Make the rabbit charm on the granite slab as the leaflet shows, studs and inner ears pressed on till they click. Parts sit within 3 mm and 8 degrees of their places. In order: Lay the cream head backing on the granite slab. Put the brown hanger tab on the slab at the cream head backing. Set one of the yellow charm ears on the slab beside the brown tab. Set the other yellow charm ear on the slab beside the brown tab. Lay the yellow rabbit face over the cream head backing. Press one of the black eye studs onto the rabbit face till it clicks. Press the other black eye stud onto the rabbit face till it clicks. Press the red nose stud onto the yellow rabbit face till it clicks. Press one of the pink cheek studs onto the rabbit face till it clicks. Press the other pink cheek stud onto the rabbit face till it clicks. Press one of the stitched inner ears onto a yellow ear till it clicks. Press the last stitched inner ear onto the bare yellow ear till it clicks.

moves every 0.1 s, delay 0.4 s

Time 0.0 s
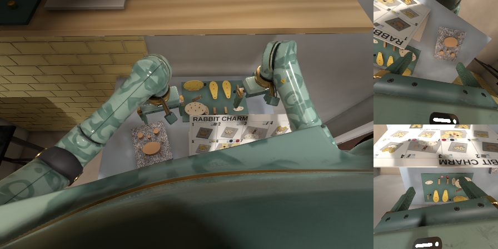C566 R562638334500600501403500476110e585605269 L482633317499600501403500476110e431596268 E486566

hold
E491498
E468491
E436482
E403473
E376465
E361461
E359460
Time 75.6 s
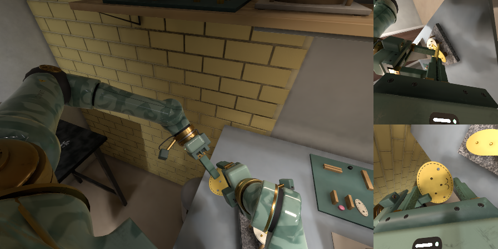C542 R531613317488572569542566438085e552613221 L523610318559561448488571570002e423550339 E540541

hold
hold
L500500500500500500522
hold
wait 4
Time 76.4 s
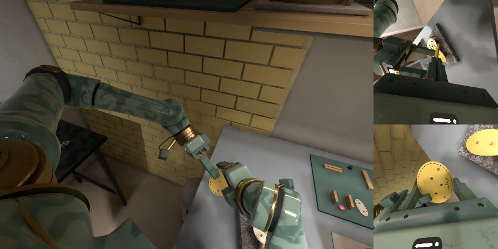C542 R531613317488572569542566438083e552613221 L523610318559561448488571569017e424550339 E540541

hold
L496495503
L491490508
L485484513
L482482515
R502498498498502501500 L485485512
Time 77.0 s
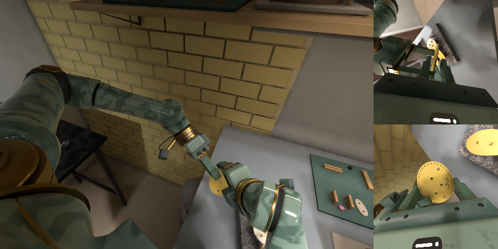C542 R531613317488572569542566438083e552613221 L522610318559561448488571569024e423550338 E540541

R506496495495505502500 L491490507
R514498489490510504500 L496495503
R521503483484513506500 L499498501
R527507479481516507500
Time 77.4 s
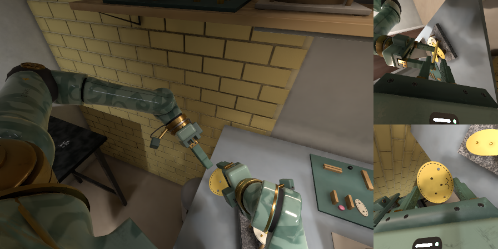C542 R531613317488572568541566437083e553613221 L516603324559561448488571569024e417547335 E540541

R530511476479517506500e521492509
R530514474478516504500
R529517474477515503500
R530519474477515502500
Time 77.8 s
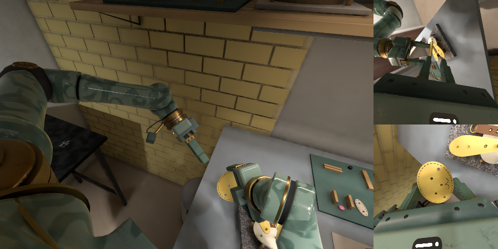C542 R539614310493584554522554419083e559611225 L515602325559561448488571569024e416547335 E540541

R529522474477514501500
R525524478479512500500
R519524483482509499500
R511519489489505499500
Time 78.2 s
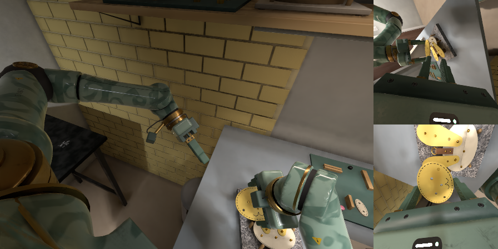C542 R552621299497597525499525403083e571606227 L515602325559561448488571569024e416547335 E540541

R505513494
R501507498499500500500
R500503499
R500501500
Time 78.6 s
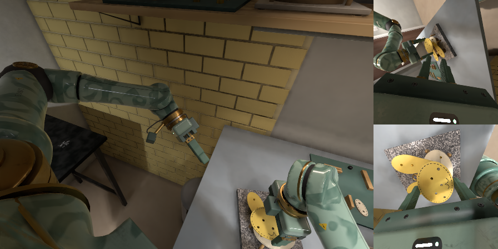C542 R560630292500600501485501401083e578603227 L515602325559561448488571569024e416547335 E540541

R500500500
hold
hold
hold
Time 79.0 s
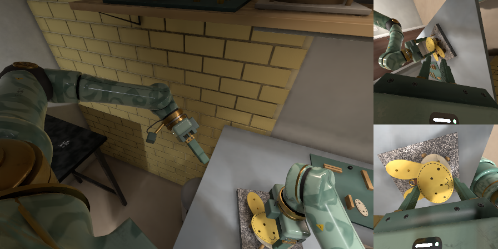C542 R561633292500600500485500401083e577604226 L515602325559561448488571569024e416547335 E540541

hold
R503502498
R506506496501501500500
R506509496
R504509497
R502507499500500499500
R501507499
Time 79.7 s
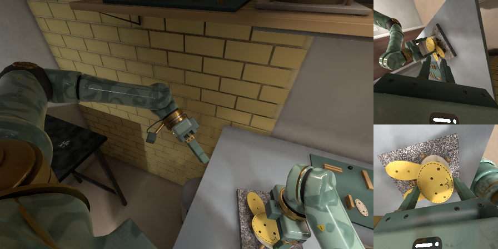C542 R562634291500600500485500401083e577605225 L515602325559561448488571569024e416547335 E540541

hold
hold
hold
hold
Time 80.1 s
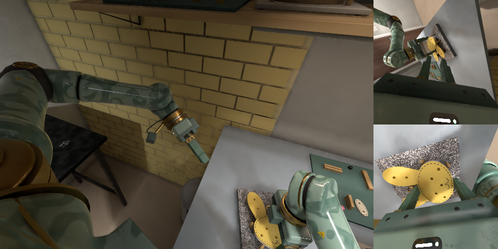C542 R563637290500600501484501401083e575607223 L515602325559561448488571569024e416547335 E540541

hold
R500500499499500500490
R500499499499500500490
R500499500499500500490
R500499500500500500510
R500499500500500500508
